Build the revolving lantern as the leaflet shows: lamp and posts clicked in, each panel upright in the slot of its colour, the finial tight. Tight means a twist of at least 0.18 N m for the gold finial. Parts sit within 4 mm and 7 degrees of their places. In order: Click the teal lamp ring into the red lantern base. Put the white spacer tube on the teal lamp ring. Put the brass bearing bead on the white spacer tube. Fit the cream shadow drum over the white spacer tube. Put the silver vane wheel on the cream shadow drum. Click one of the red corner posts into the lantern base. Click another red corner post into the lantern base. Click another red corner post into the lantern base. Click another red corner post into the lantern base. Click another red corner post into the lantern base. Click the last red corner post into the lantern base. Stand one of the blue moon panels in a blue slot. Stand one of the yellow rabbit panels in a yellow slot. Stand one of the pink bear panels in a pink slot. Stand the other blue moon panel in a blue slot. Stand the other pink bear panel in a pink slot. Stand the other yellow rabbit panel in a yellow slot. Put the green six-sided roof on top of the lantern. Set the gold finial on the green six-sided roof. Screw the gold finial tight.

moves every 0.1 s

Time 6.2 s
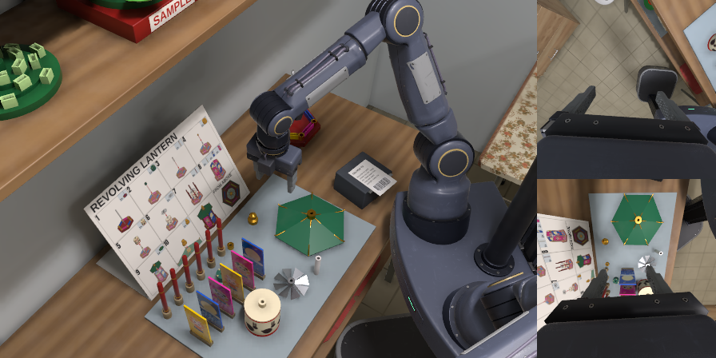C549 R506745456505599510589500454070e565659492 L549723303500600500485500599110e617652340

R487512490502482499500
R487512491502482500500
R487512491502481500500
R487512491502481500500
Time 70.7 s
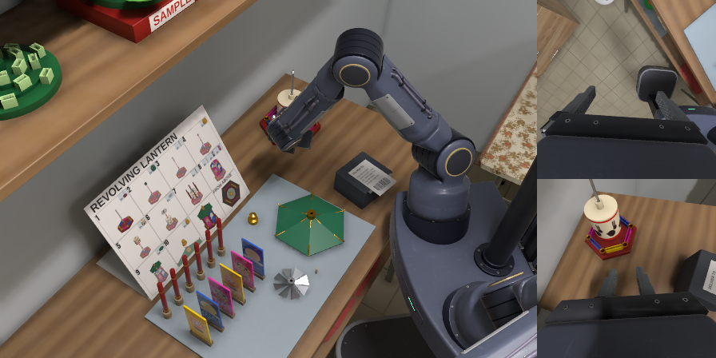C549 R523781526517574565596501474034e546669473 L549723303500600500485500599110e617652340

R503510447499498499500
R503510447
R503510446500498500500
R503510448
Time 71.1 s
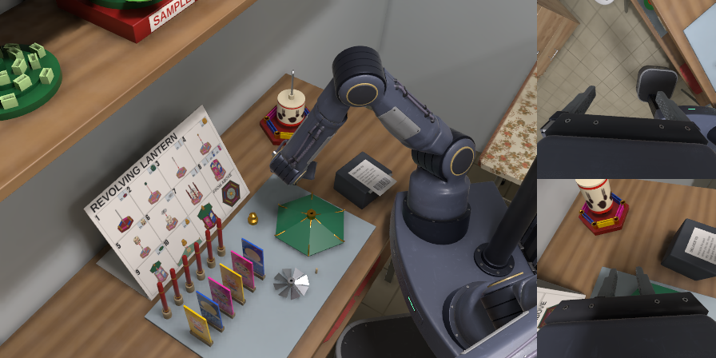C549 R524786503515574565597500477034e545670461 L549723303500600500485500599110e617652340

R503510447499499500500
R503510447499498500500
R503510447
R503510447500498500500
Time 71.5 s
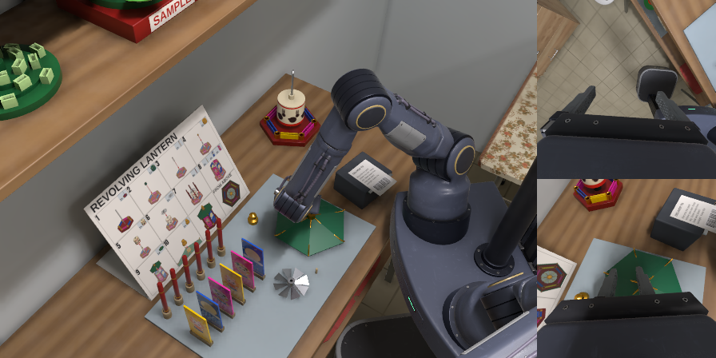C549 R525790479514574566598500479034e545673448 L549723303500600500485500599110e617652340

R503509448
R502510448499498500500
R501510447e503515470
R498511447500498500500
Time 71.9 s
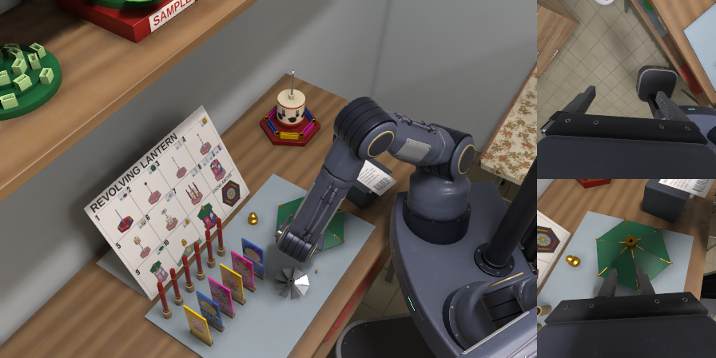C549 R525794456512574566598500481034e547679435 L549723303500600500485500599110e617652340

R496511449500498500500
R491513450499498500500
R487513456
R487510468500499500500
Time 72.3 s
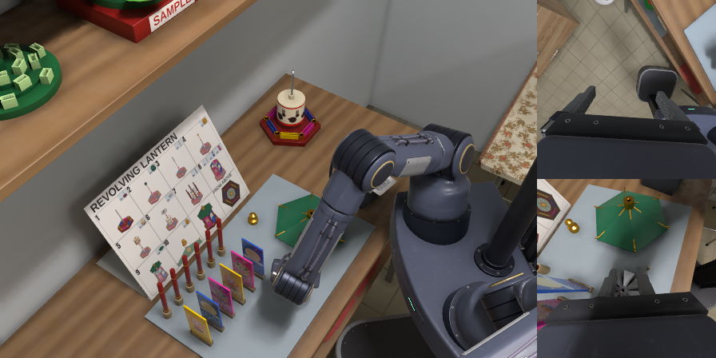C549 R521800435511574566599500484034e546689424 L549723303500600500485500599110e617652340

R489507480500499500500
R494504491
hold
hold
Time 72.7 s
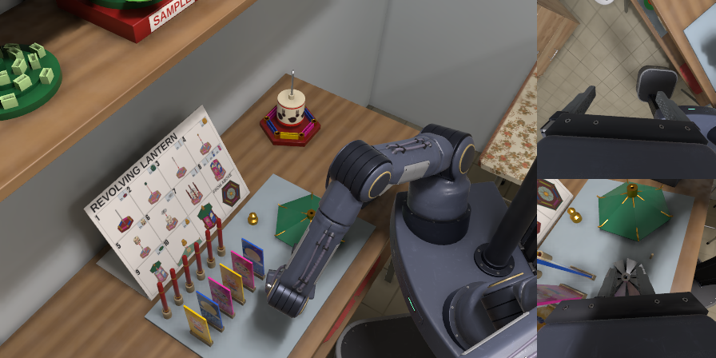C549 R518802431510574566599500485034e545693421 L549723303500600500485500599110e617652340

hold
R500499501
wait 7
R500500502
hold
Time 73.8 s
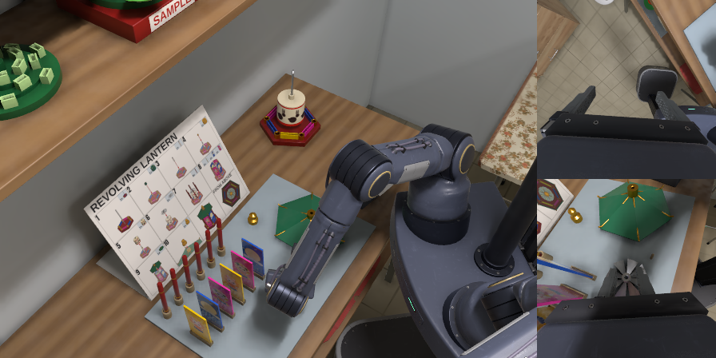C549 R518802431510574566599500485034e545693422 L549723303500600500485500599110e617652340

hold
hold
R500501503
R499504504
R500510503
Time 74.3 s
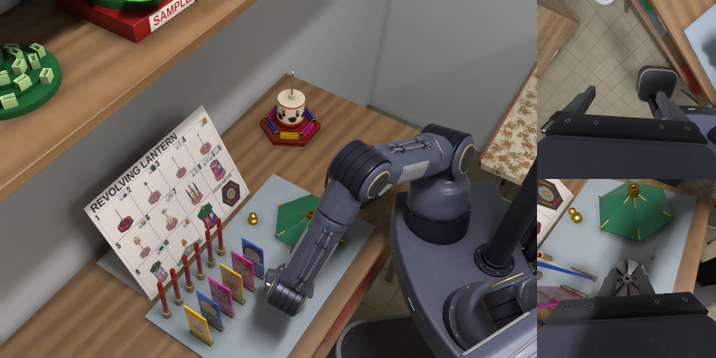C549 R518802432510574566599500485034e545694422 L549723303500600500485500599110e617652340

R500513501
R501509501
hold
hold
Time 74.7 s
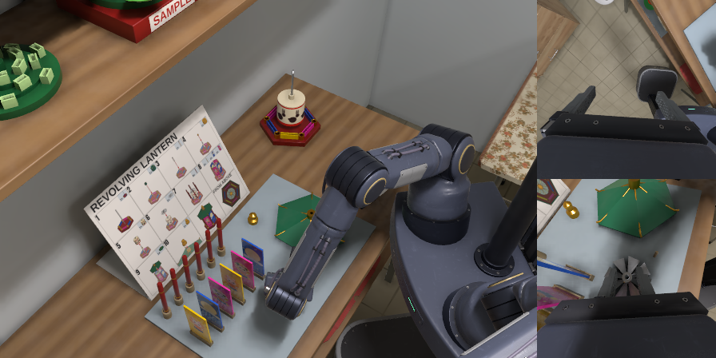C549 R518806432510574566599500485034e544697421 L549723303500600500485500599110e617652340

R500499501499500500466
hold
hold
hold
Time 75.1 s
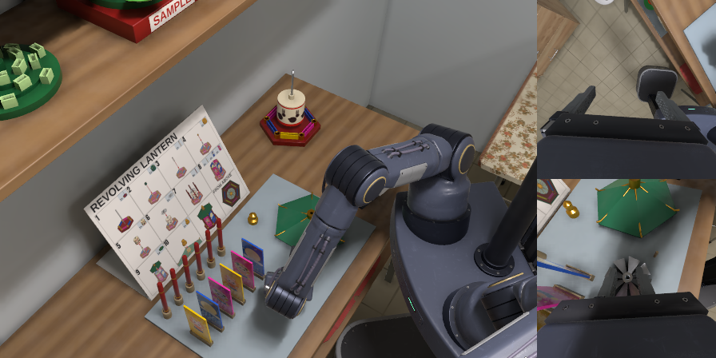C549 R518806432510575566599500485028e543696421 L549723303500600500485500599110e617652340

hold
hold
hold
hold
R501489501
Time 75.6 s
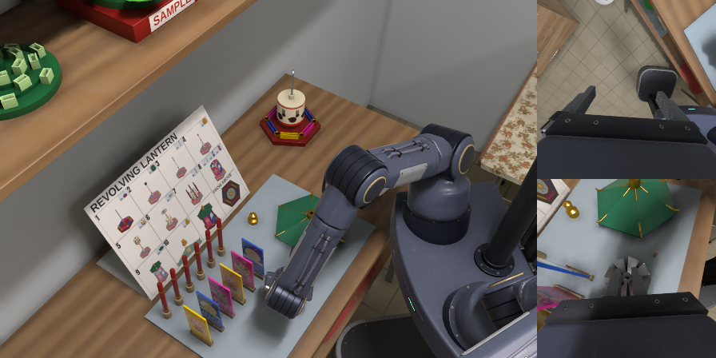C549 R518806432510574566599500485017e543696421 L549723303500600500485500599110e617652340

R502478503
R508470515
R513467529
R512469538
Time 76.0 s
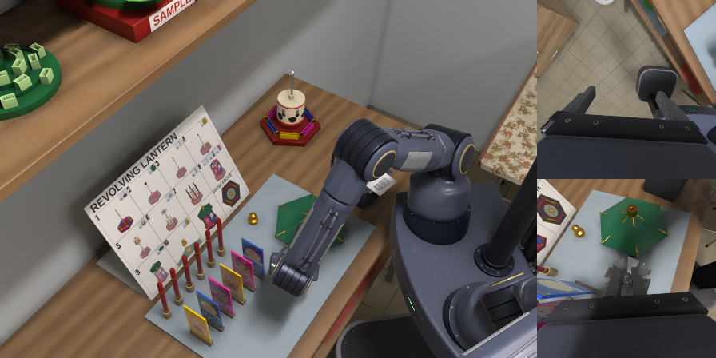C549 R521793440510575566599500485017e547685427 L549723303500600500485500599110e617652340

R509472544
R507475547
R505478548
R503479548501500500500
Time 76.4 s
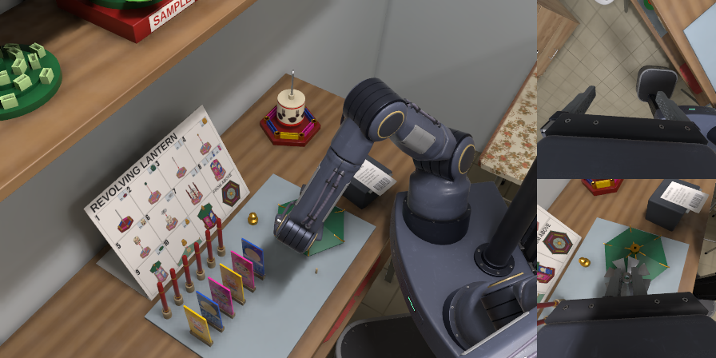C549 R523783460510575566599500485017e551672440 L549723303500600500485500599110e617652340

R503480548
R503480548
R503480549
R502480550
